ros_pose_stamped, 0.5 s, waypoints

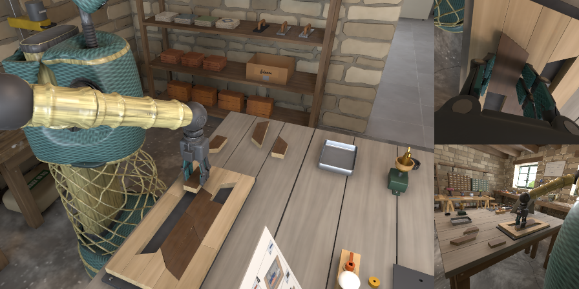R 536 -263 74, 0 0 -100, 99 -14 0, 48. Camera 841 -1050 800, -23 78 -58, 96 27 -1
pose: {position: {x: 0.5363, y: -0.2633, z: 0.0740}, orientation: {x: -0.755, y: -0.655, z: 0.001, w: 0.001}}
gripper: {position: 0.0485}

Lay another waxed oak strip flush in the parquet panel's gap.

pose: {position: {x: 0.5338, y: -0.2632, z: 0.0626}, orientation: {x: -0.753, y: -0.658, z: 0.002, w: 0.001}}
gripper: {position: 0.0368}
